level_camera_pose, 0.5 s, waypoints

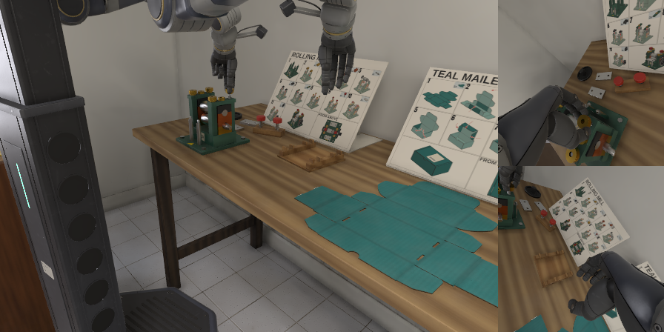R 184 165 832, 0 100 0, 27 0 96, 44, tips 15 17 124, 22 76 126, 4 76 126, -13 76 121, -27 78 109. L -59 224 1092, 0 100 0, 9 0 -100, 18, tips 15 -30 124, 24 -62 125, 6 -63 125, -10 -43 56, -22 -42 51. Base. Camera 411, 0 41 91, 100 0 0
R546541458500600500527500596044t500500500i500500500m500500500r500500500l500500500 L485556523500600500509500400018t500500500i500500500m500500500r500500500l500500500 B500500500

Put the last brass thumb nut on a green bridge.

Ri500501500 L485559523500600500509500400003t502484496i499508497m500508497l501501500
